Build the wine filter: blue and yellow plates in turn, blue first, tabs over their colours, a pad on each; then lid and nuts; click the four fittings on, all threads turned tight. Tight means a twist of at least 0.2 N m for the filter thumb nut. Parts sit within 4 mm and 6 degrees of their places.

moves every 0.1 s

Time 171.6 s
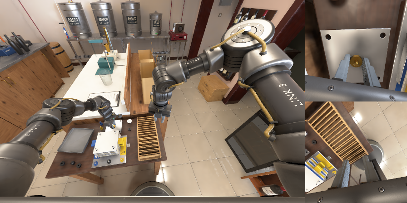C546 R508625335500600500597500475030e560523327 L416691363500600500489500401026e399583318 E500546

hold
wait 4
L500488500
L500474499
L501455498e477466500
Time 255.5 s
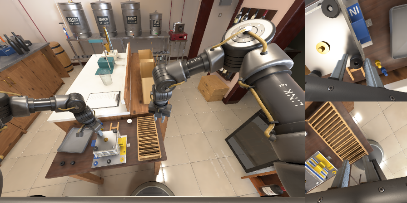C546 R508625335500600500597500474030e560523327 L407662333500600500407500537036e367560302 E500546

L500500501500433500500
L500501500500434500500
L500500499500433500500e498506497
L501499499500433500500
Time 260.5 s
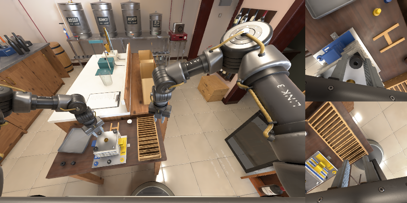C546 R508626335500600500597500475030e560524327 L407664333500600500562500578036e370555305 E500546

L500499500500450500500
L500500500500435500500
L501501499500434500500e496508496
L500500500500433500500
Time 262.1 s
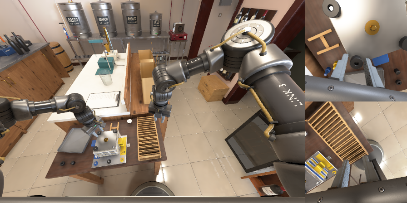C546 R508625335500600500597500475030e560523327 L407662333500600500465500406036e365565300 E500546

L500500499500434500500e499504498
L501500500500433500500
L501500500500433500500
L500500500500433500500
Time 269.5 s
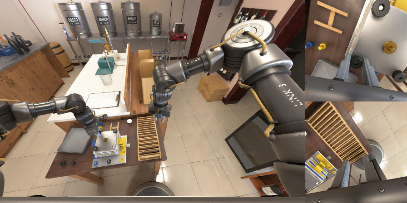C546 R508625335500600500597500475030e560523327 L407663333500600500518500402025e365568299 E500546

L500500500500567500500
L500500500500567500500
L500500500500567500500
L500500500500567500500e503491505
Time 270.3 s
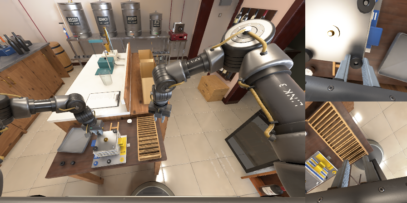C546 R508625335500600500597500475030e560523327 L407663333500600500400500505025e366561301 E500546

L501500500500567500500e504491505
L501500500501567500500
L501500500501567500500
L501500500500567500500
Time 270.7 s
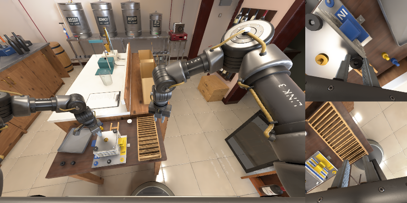C546 R508625335500600500597500474030e560523327 L407663333500600500442500581025e367559303 E500546

L501500500500567500500e504490505
L501500500500567500500
L501500500500567500500
L501500500500563500510
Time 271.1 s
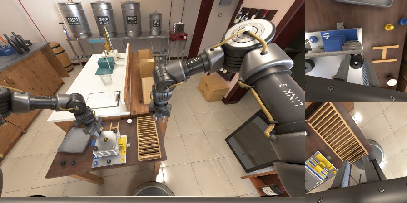C546 R508624335500600500597500475030e560523327 L407663333500600500528500596025e369555304 E500546

L501500500500543500500
L500500500500516500500
L500500500500480500500e499501499
L499500500500452500500
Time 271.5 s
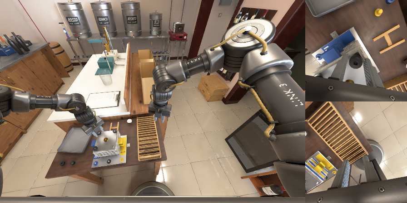C546 R508625335500600500597500475030e560523327 L407663333500600500554500584035e369554305 E500546

L500500500500437500500
L500500500500433500500
L500500500500434500500e496505496
L500500500500433500500
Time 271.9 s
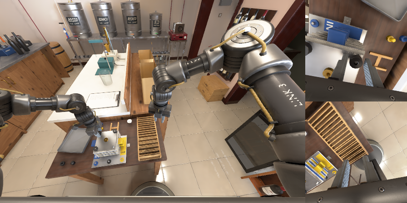C546 R508625335500600500597500475030e560523327 L407663333500600500471500596035e368558303 E500546

L500500500500433500500
L500499499500433500500
L500500499500433500500
L500500500500434500500e499505498
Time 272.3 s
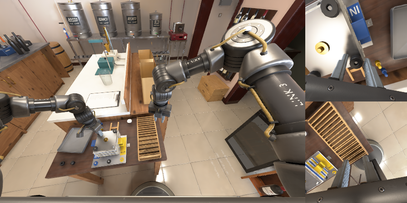C546 R508625335500600500597500475030e560523327 L407663333501600500407500536035e366561301 E500546

L500500500500433501500
L501499501500434500500
L501500500500434500500
L500500499500433500500
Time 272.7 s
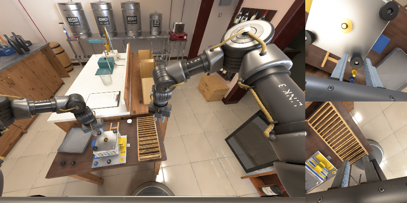C546 R508625335500600500597500475030e560523327 L407663333500600500414500450035e366564300 E500546

L500500499500433500500
L500500500500434500500e499505498
L500500500500434500500
L501500501500434500500
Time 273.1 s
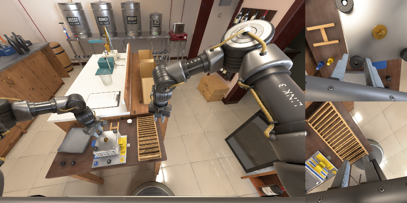C546 R508625335500600500597500475030e560523327 L407663333500600500486500401035e365566299 E500546

L500500500500433500500
L500500500500434500500e499504498
L500500500500434500500
L500500499500433500500
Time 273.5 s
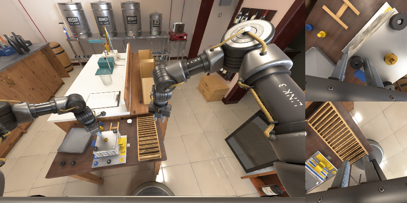C546 R508625335500600500597500475030e560523327 L407663333500600500569501428035e365569298 E500546

L500500499500434500500
L500499500500437500464
L500500500500458499500
L500500500500483499500
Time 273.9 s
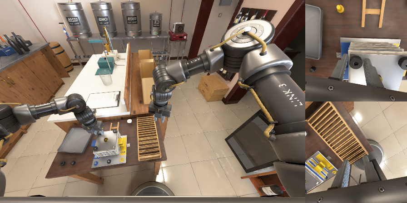C546 R508625335500600500597500475030e560523327 L407663333500600500600500498031e365572297 E500546

L500500500500520500500e500494502
L501500500500547500500
L501500500500564500500
L500500500500566500500
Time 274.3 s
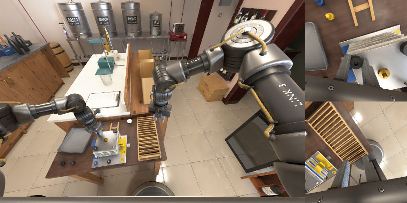C546 R508625335500600500597500475030e560523327 L407663333500600500588500452025e365570298 E500546

L500500500500567500500
L500500500500566500500e502493504
L500500500500566500500
L500500500500566500500
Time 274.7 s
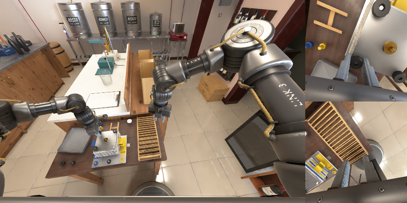C546 R508625335500600500597500475030e560523327 L407663333500600500518500402025e365568299 E500546

L500500500500567500500e502492504
L500500500500567500500
L500500500500567500500
L500500500500567500500
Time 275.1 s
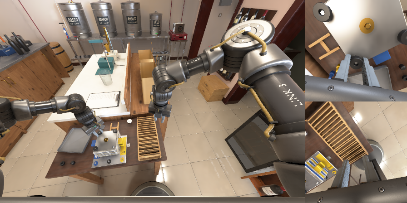C546 R508625335500600500597500475030e560523327 L407663333500600500434500425025e366565300 E500546

L500500500500567500500e502490504
L500500501500566500500
L500500501500566500500
L500500501500567500500
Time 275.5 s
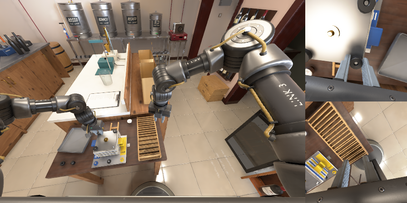C546 R508625335500600500597500475030e560523327 L407663333500600500400500505025e367562302 E500546

L501500501500567500500
L501500501500567500500e503492504
L501500501500567500500
L501500500500567500500e504490505
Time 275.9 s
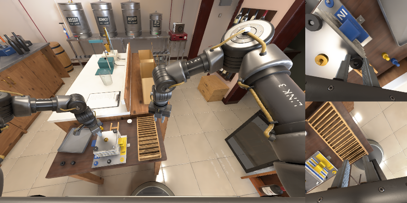C546 R508625335500600500597500475030e560523327 L407664333500600500442500582025e368559303 E500546

L501500500500567500500
L501500500500565500500
L501500500500558500500
L501500500500547500500e504494504
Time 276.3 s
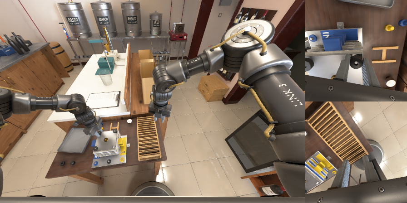C546 R508625335500600500597500475030e560523327 L407663333500600500522500597026e369556304 E500546

L500500500500532500500
L500500500500519500500
L500500501500512500500
L500500501500510500500
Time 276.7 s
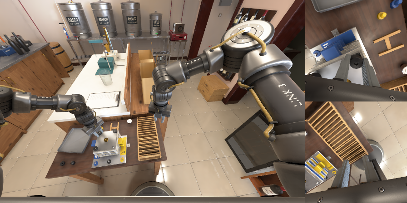C546 R508625335500600500597500475030e560523327 L407664333500600500552500586026e370555305 E500546

L500500501500510500500
L500500501500509500500
hold
hold
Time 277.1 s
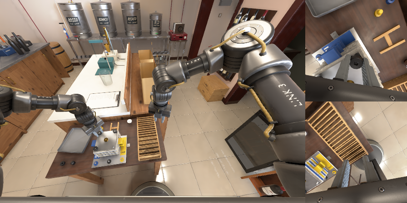C546 R508625335500600500597500475030e560523327 L407664333500600500560500580025e370555305 E500546

hold
L500500500500501500513
L500499499500499500500
L496492497500493500500
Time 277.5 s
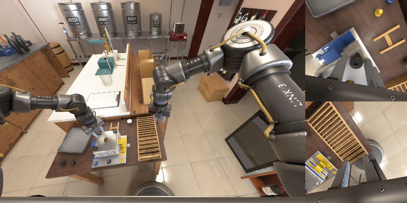C546 R508625335500600500597500475030e560523327 L407663333500600500559500581038e370555305 E500546

L490484493500485500500
L478486486500469500500e475497475
L467494478500453499500e468507464
L459501473500443500500e466509459
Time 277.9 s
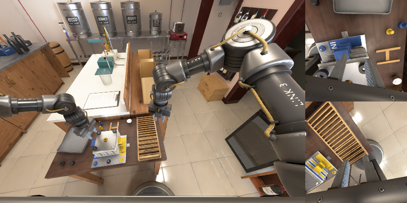C546 R508625334500600500597500475030e560524326 L397659327500600500516500599038e361554296 E500546

L459503474500441500500e471505461
L462510475499442500500
L464513477499441500500
L465518478500441500500
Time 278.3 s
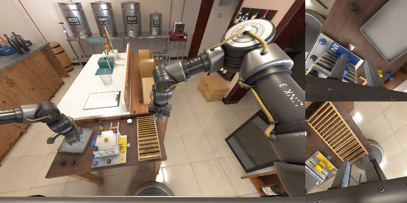C546 R508625335500600500597500475030e560523327 L383663318501600500440501580038e352557282 E500546

L466521478500441501500
L465523477500441501500
L465524478500441500500e490507475
L465524478500442500500e492506478
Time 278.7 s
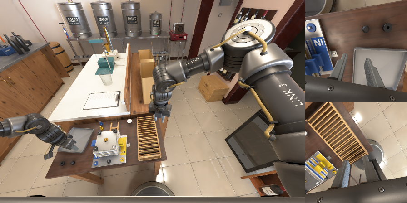C546 R508625335500600500597500475030e561523327 L369672309500600500401500513038e347561271 E500546

L466524478500441500500
L467525478500441501500
L466524478500441500500
L467523479500443500500
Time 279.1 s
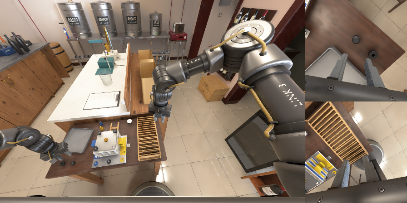C546 R508625335500600500597500475030e560523327 L356682300501600500421500438038e344565263 E500546

L469521481500448500500
L477517485500459501500
L485511491500473501500
L493505496500486501500
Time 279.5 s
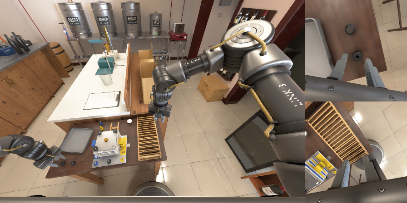C546 R508625335500600500597500475030e560523327 L348688295500600500461500408038e344567260 E500546

hold
hold
hold
hold
L500506499
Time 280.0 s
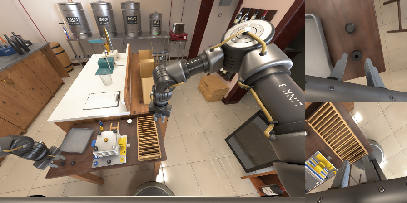C546 R508625335500600500597500475030e560523327 L347688295500600500463500407038e344568259 E500546

L499512499
L499517499e505508511
L500517500
L500514500
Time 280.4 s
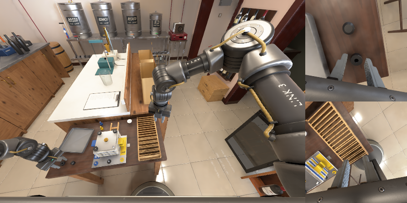C546 R508625335500600500597500475030e560523327 L347695295500600500463500407038e345571263 E500546

L500510499
L500505499
hold
hold
hold
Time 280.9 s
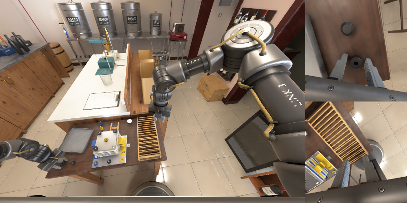C546 R508625335500600500597500475030e560524327 L347697294500600500463500407038e346573264 E500546

L501499500500500500462
hold
hold
L500500500
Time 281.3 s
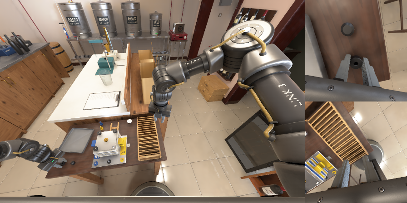C546 R508625335500600500597500475030e560523327 L347697294500600500463500407025e346573264 E500546

hold
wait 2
L501487501
L506474502501498500500
L521463504501492500500
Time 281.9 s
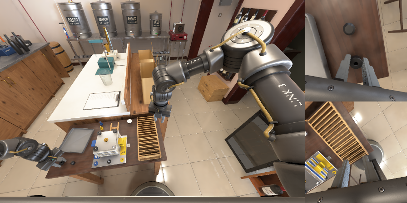C546 R508625335500600500597500475030e560523327 L348692295500600500464500407025e345570261 E500546

L539459507500486500500
L550457509499483500500
L553457510499481500500
L553458511500481499500
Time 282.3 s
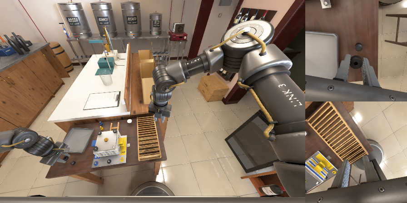C546 R508625335500600500597500475030e560524327 L365676298500600500484500401025e343564259 E500546

L552459511500481499500
L553459510500481499500e508493525
L554461510499480500500e510492534
L556467511499480500500
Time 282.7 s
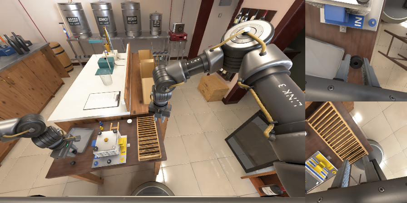C546 R508625335500600500597500475030e560523327 L385660302500600501510501401025e345560267 E500546

L559476512499481500500
L563486512499481500500
L566494513499481500500e540499567
L567498512500481500500e548497568
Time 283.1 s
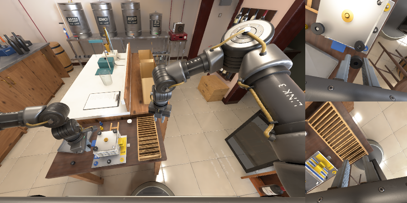C546 R508625335500600500597500475030e560523327 L409653307500600500535500406025e356561289 E500546

L567499512500481500500e557491567
L565500512500481500500e560493559
L559502511500482500500
L541506507500487499500
